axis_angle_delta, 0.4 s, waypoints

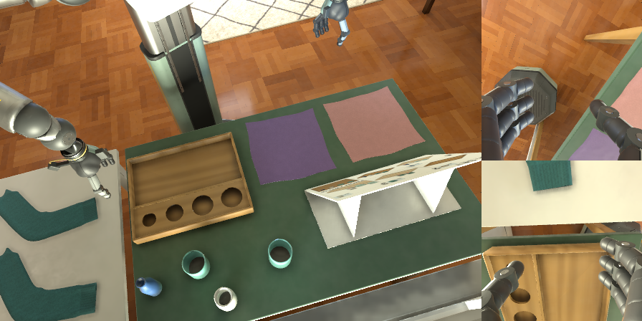R 251 -459 144, 0 0 -100, -94 35 0, 92, tips 0 -56 145, 23 54 147, 0 54 147, -23 54 147. L 269 450 156, 2 0 -100, 100 0 2, 68, tips 0 44 145, 23 -42 146, 0 -42 146, -23 -42 146. Base. Camera 871 -319 933, -44 23 -87, 60 80 -9

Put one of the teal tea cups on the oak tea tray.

right position: 0.4 0.2 0.0; rotation: -0.34 0.94 -0.01 0.4; gripper: 9.2; thumb: 0.0 0.0 0.0; index: 0.0 0.0 0.0; middle: 0.0 0.0 0.0; ring: 0.0 0.0 0.0
left position: 0.4 0.2 -0.2; rotation: 0.29 0.95 -0.05 0.5; gripper: 6.8; thumb: 0.0 0.0 0.0; index: 0.0 0.0 0.0; middle: 0.0 0.0 0.0; ring: 0.0 0.0 0.0
base: 9.5 4.4 -1.2
